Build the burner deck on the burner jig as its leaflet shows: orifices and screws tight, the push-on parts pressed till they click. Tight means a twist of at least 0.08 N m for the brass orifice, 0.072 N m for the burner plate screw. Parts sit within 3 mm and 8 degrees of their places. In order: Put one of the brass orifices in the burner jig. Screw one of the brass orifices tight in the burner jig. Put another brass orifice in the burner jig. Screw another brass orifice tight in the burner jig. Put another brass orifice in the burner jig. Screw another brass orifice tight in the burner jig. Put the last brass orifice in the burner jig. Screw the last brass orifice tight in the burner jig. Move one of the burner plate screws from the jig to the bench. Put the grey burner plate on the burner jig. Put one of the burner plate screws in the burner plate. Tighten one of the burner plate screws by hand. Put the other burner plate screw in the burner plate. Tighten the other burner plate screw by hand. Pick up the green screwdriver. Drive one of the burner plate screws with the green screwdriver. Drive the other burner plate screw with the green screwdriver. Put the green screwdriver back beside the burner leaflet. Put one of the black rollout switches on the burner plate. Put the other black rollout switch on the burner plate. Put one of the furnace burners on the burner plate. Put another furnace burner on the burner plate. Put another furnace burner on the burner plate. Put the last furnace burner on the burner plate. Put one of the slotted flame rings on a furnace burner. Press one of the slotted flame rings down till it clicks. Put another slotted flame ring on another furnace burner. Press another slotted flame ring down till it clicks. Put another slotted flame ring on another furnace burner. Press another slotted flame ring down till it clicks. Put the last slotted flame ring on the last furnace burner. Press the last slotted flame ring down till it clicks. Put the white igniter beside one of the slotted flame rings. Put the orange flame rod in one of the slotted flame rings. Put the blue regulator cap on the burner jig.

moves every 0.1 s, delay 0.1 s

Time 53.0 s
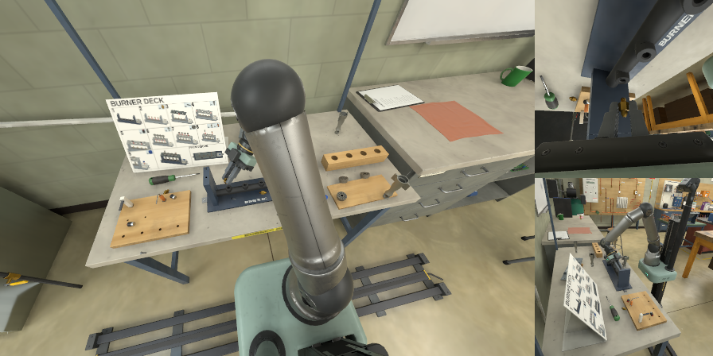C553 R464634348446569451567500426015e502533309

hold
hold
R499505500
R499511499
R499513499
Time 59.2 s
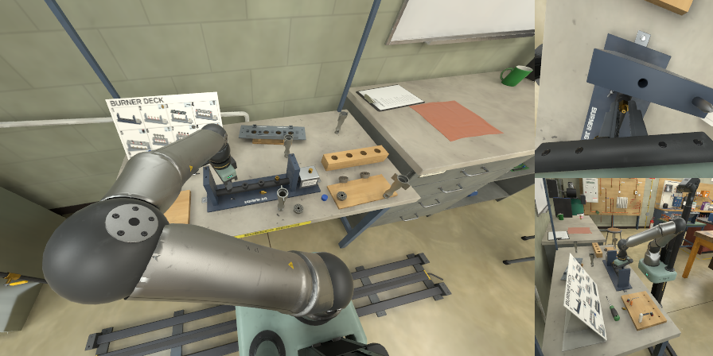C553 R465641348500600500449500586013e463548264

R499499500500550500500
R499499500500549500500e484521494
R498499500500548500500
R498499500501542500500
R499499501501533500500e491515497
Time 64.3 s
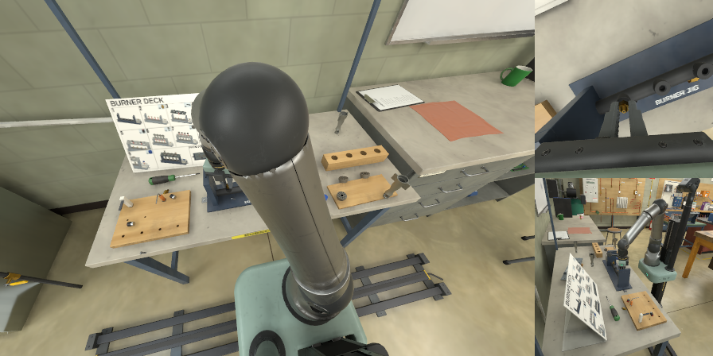C553 R464641348500600500599500489013e499526286

R499500501500529500500
R499500501500540500500e491502493
R499500501500548500500
R499500500500551500500
R499500500500551500500e488503491
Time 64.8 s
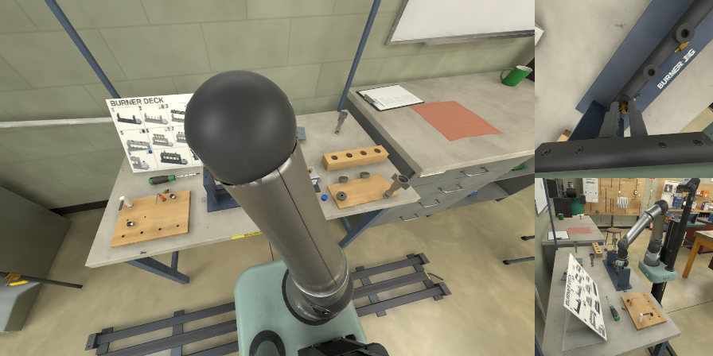C553 R464641348500600499576500435013e496527284

R500500500500551500500
R500500500500551500500
R500500500500551500500e485506490
R500500500500551499500
R500500500500551499500
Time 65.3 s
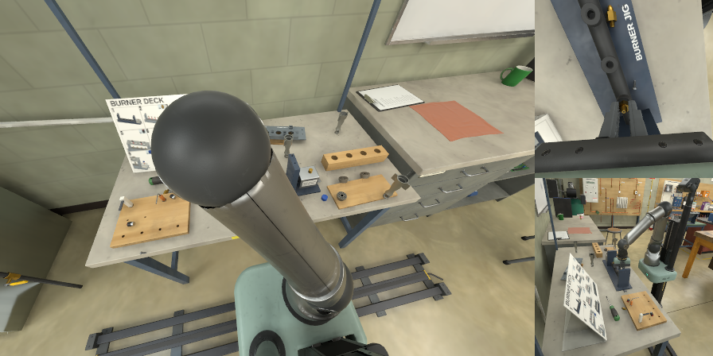C553 R464641348499600500488500401013e489529279

R500500500500551500500e483509489
R500499500500551500500
R500499500500550500500e480511488
R500499500500550500500
R499499500500551500500
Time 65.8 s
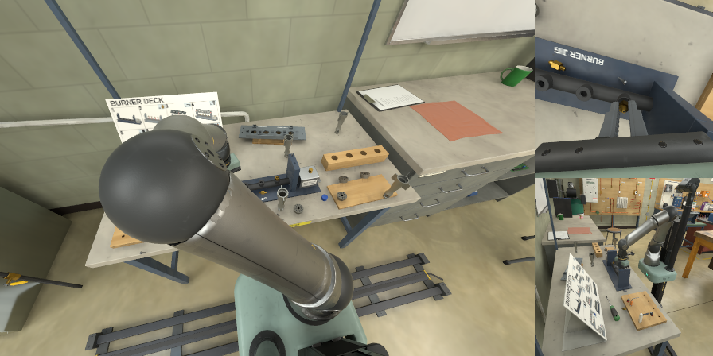C553 R464641348500600500411500455013e480534273

R499499500500551500500e479516488
R499499500500550500500
R499499500500550500500e479519489
R499499500500551500500
R499499500500551500500e480521490
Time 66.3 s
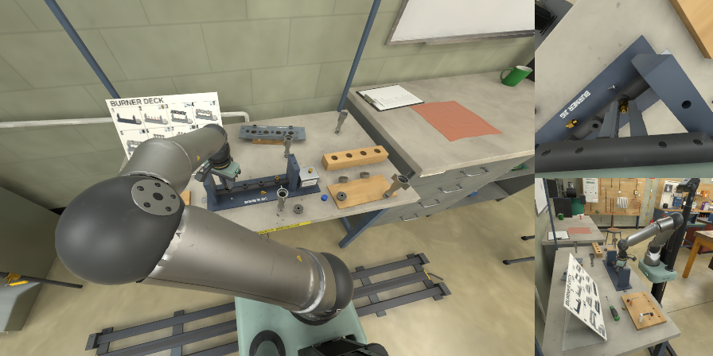C553 R464641348500600499413500549013e468543266

R499499500500550500500
R499499500501550500500
R499499500501551500500e482522492
R499499500500551500500
R499499500500549500500e484523495
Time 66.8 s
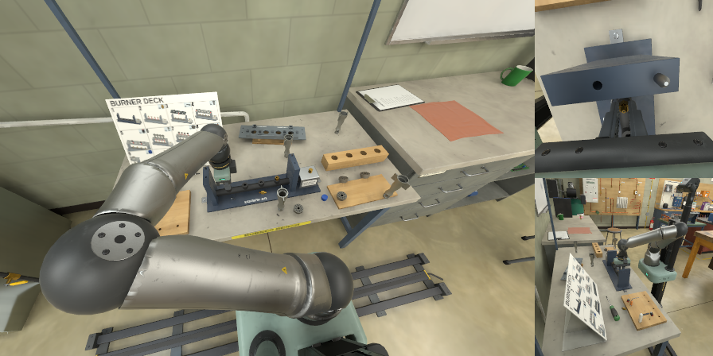C553 R464641348500600500492500600013e458555262

R499499500500543500500
R499499500500535500500
R499499500500520500500
hold
hold
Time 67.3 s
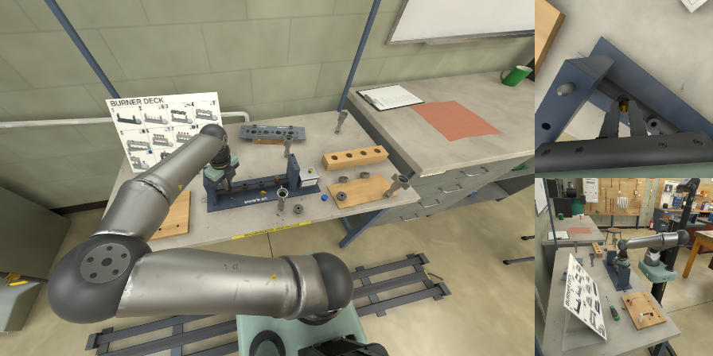C553 R464641348500600500559500580013e452564260

R499499500500500500510
R499499500500500500509
hold
R501500500500499500500
R501501500500497500500
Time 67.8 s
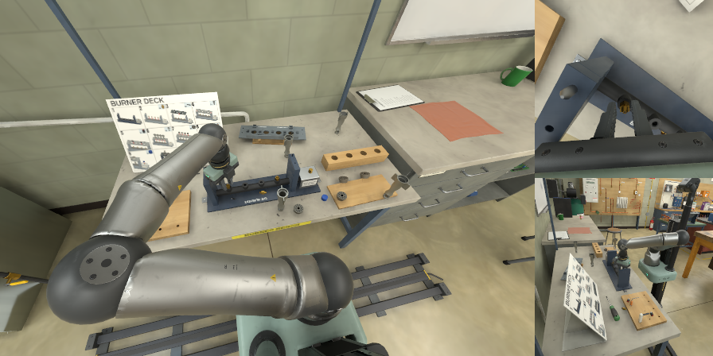C553 R464641348500600500560500580022e452564260

R501501500500485500500
R500500500500471500500e506490501
R500500500500460500500
R500500500500453500500
R501499500500450500500e516478505
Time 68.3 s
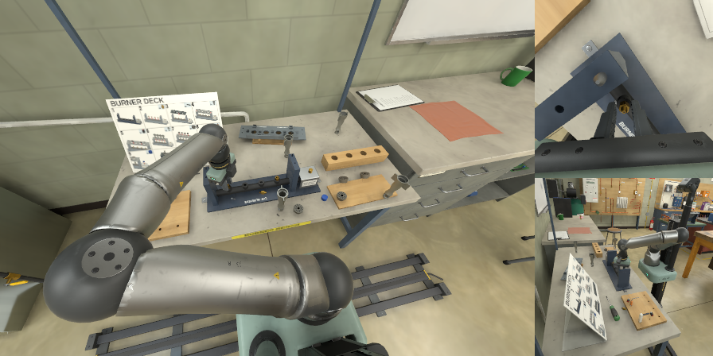C553 R464641348500600500524500597022e455559261

R500500500500449500500
R500500500500449500500
R500499500500449500500e518479508
R500500500500450500500
R500500500500450500500
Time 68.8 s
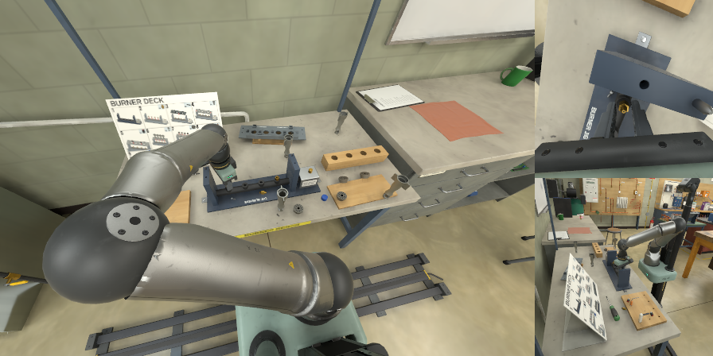C553 R464641348500600500433500574022e464547264

R501499500500449500500e520483510
R500500500500449500500
R499500500500450500500
R500499501500450500500e520486511
R500500500500449500500
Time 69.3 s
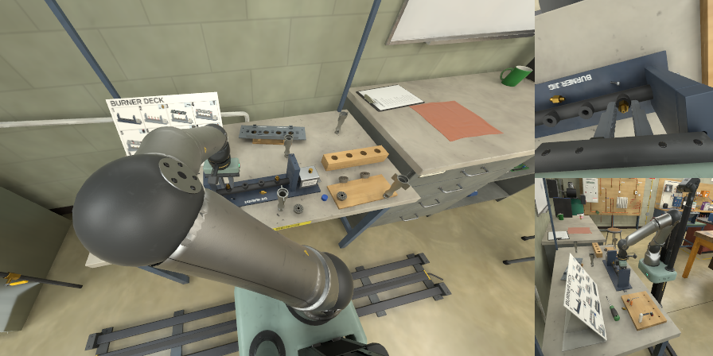C553 R464641348500600500401500485022e476536271

R500500499500449500500
R500499500500450500500e517490511
R500500500500450500500
R500500500500449500500
R501500500500450500500e514494509
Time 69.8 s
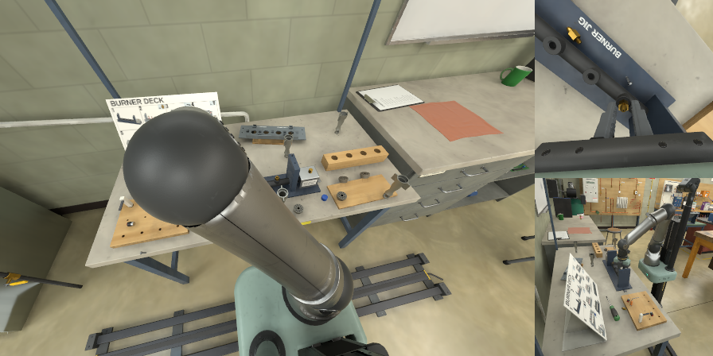C553 R464641348500600500458500409022e487530277

R500500500500450500500
R499500500500449500500
R500500500500449500500e511496507
R500500500500450500500
R500500500500450500500
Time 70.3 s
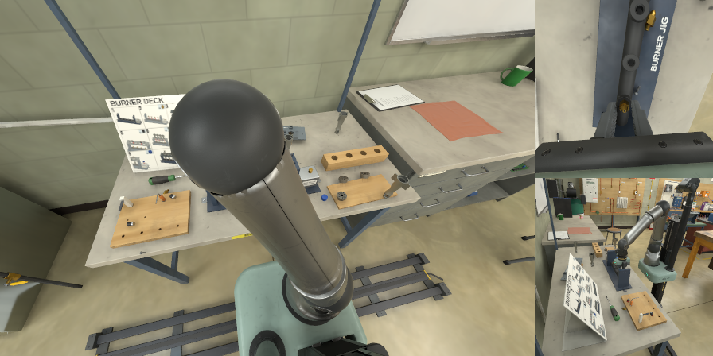C553 R464641348500600500552500415022e494527282

R500500501500451501500
R500500500500456500500e507498504
R501500500500465500500
R500500499500481500500
R500500500500494500500
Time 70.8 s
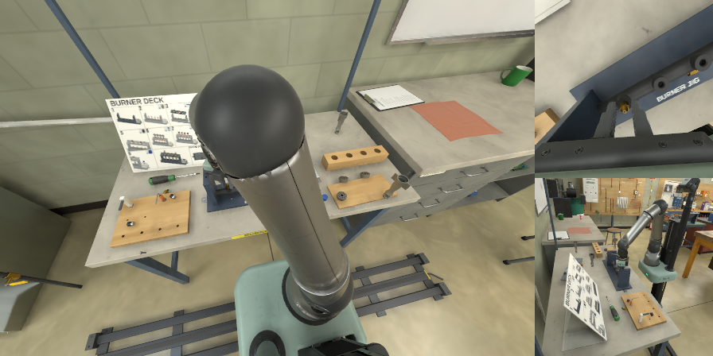C553 R464641348500600500599500484022e499526286

hold
hold
R501500500500501500478
R500500500
hold
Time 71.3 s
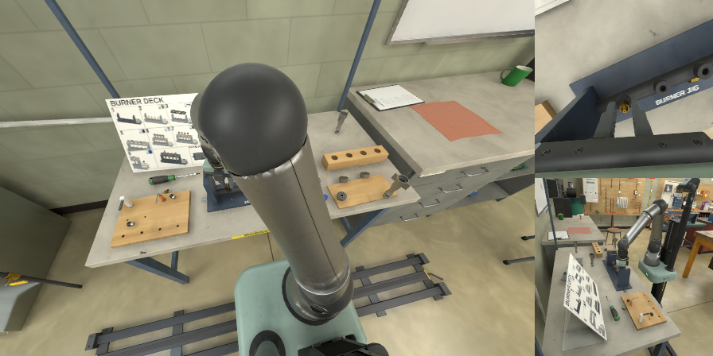C553 R464641348500600500599500489022e499526286

hold
hold
hold
R499500500500502500500
R499500500500514501500
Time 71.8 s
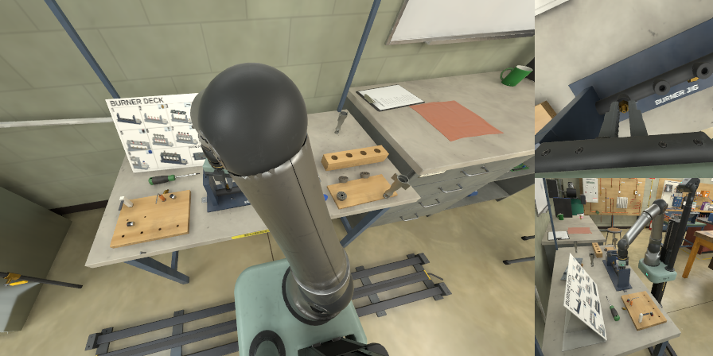C553 R464641348500600500599500488013e499526286

R499500500500529501500
R499500500500541500500e491501493
R499500500500548500500
R499500500500550500500
R499500500500551500500e488504491
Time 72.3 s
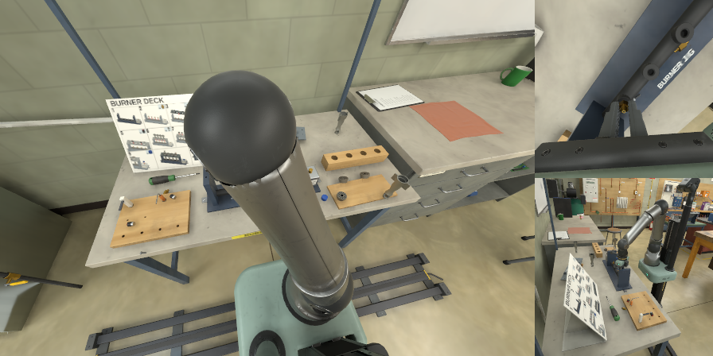C553 R464641348500600500576500435013e496527284

R499500500500551500500
R499500500500551500500
R499500500500551500500e485506490
R499500500500551500500
R499500500500551500500
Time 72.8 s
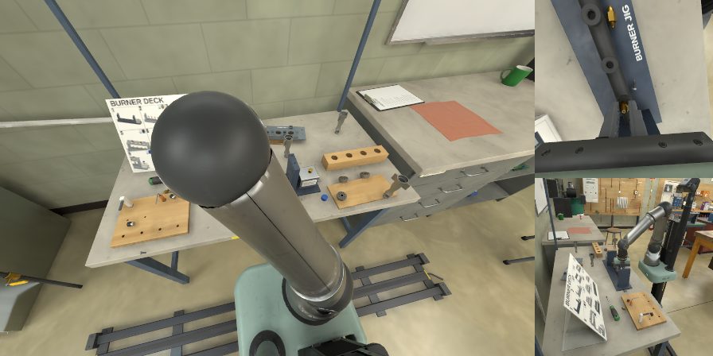C553 R464641348500600500489500401013e489529279

R499500500500551500500e482509488
R499500500500551500500
R499499500500551500500e480511488
R499499500500551500500
R499499500500551500500e479514488
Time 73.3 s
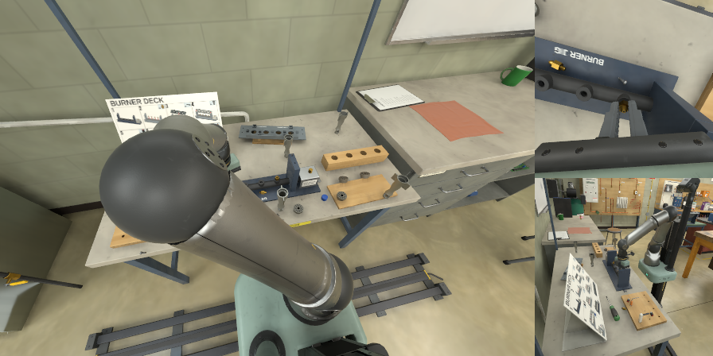C553 R464641348500600500411500455013e480534273

R499499500500550500500
R499499500500550500500e479518488
R499499500500551500500
R499499500500551500500
R499499500500551500500e479520490
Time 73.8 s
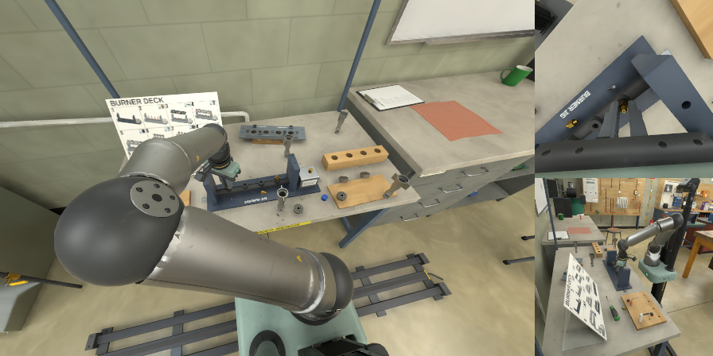C553 R465641348500600500413500549013e468543266

R499499500501551500500
R499499500501550500500e481523491
R499499500500550500500
R499499500500551500500
R499499500500550500500e484522495
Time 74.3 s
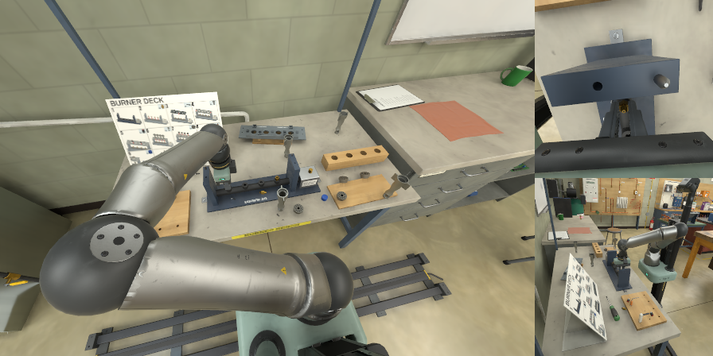C553 R464641348500600500492500600013e458555262

R499499500500543500500
R499499500500534500500
R499499500500520500500
hold
hold
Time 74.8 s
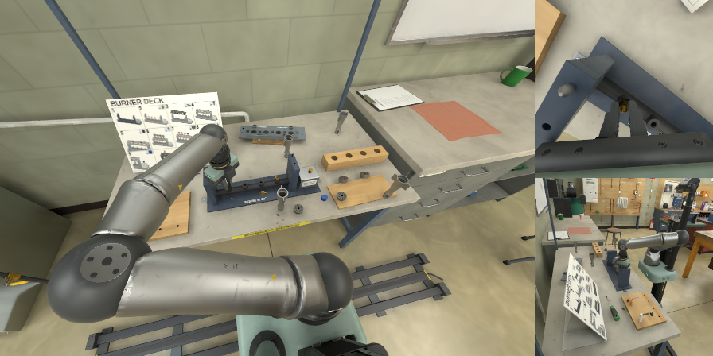C553 R464642348500600500559500581013e452564260

R499499500500500501510
R499499500500500501509
R500500500500499500500
R501500500
R501500500500497500500
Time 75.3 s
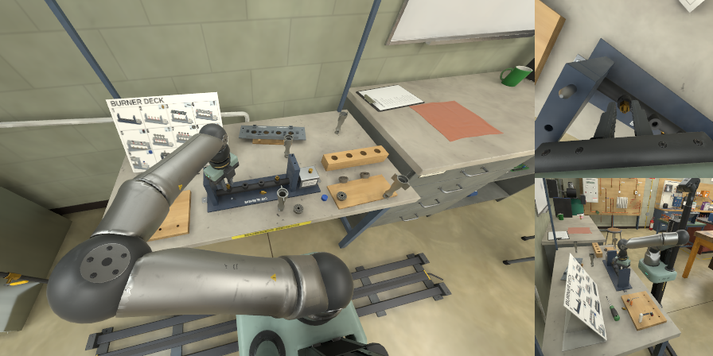C553 R464641348500600500560500580022e452564260

R501500500500486500500e502497500
R500500500500472500500
R500500500500460500500
R500500500500452500500e514479504
R500500500500449500500
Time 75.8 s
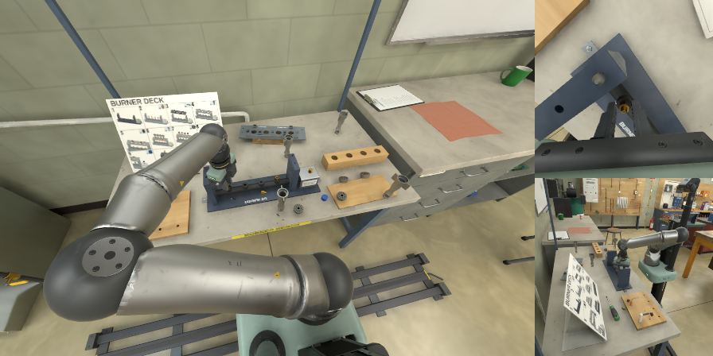C553 R464641348500600500524500597022e455559261

R500500500500449500500e516479505
R501500500500450500500
R500500500500450500500
R500499501500450500500e519480508
R500499500500449500500
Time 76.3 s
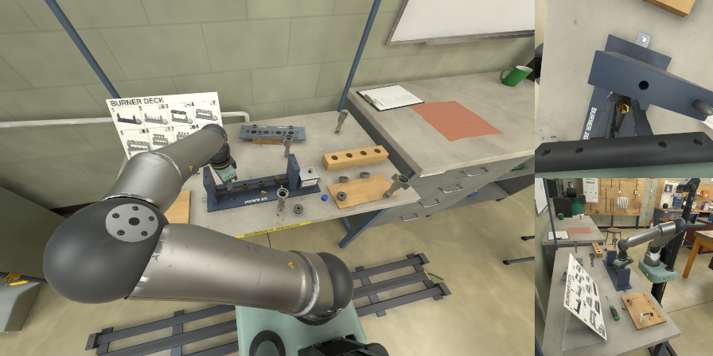C553 R464641348500600500433500574022e465547265

R500500500500449500500e520481510
R500500500500449500500
R499500500500450500500e520484510
R500499500500450500500
R501500500500450500500e520487511
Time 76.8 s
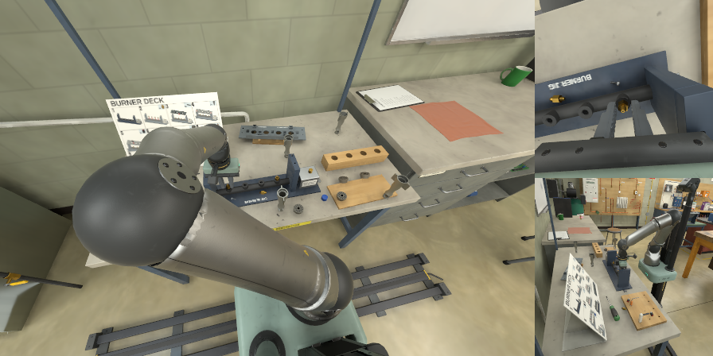C553 R464641348500600500401500485022e476537271

R500500500500449500500
R500500500500449500500e518490511
R500499500500450500500
R500500500500450500500
R500500500500449500500e514494510
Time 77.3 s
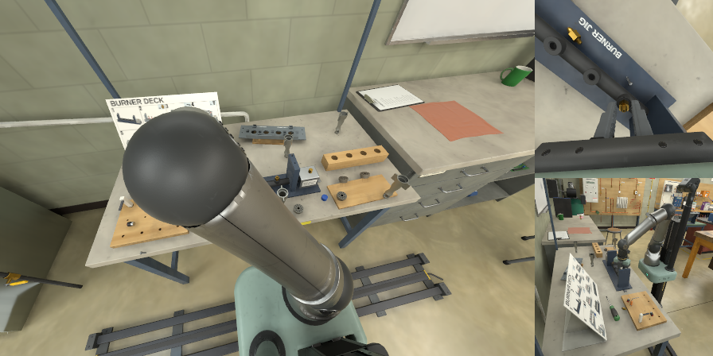C553 R464641348500600500457500410022e487530277

R500500500500449500500
R500500500500450500500
R500500500500450500500e511496508
R499500500500449500500
R500500500500449500500
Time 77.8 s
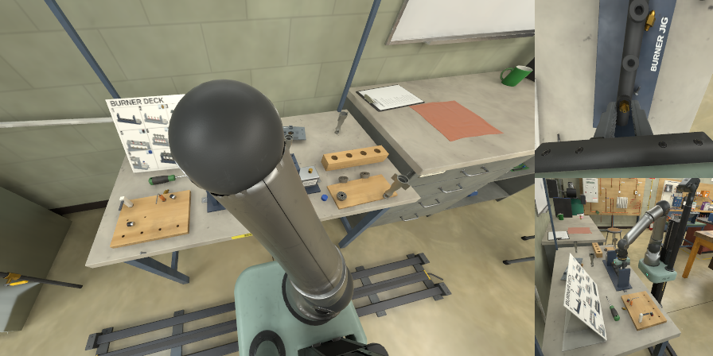C553 R464641348500600500551500414022e494527282

R501500500500451500500e509497506
R500500500500457500500
R500500500500465500500
R501499500500480500500
hold
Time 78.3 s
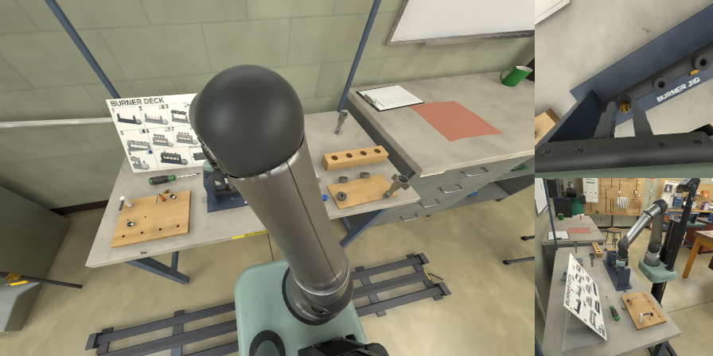C553 R464641348500600500599500483022e499526286

R499500500
R500500501500501500478
hold
R499500500500500501500
hold
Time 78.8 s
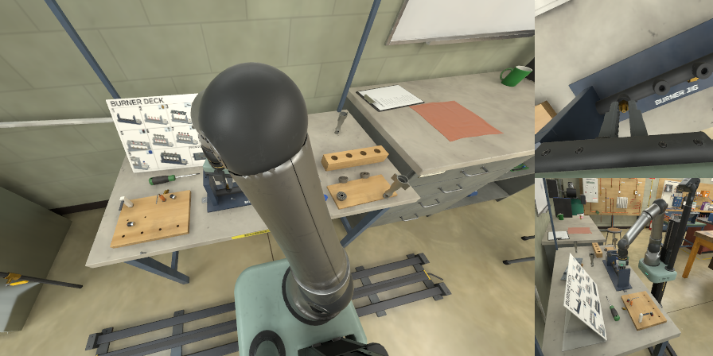C553 R464641348500600500599500488013e499526286

R499500500500503500500
R499500500500515500500
R499500500500530500500e493502495
R499500500500542500500
R499500500500549500500
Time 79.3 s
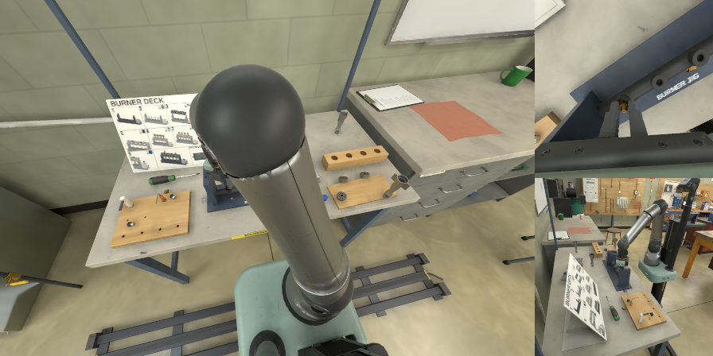C553 R464641348500600500594500465013e498526285

R499500500500552500500e488504491
R499500500500553500500
R499500500500553500500
R499500500500553500500e485505490
R499500500500553500500
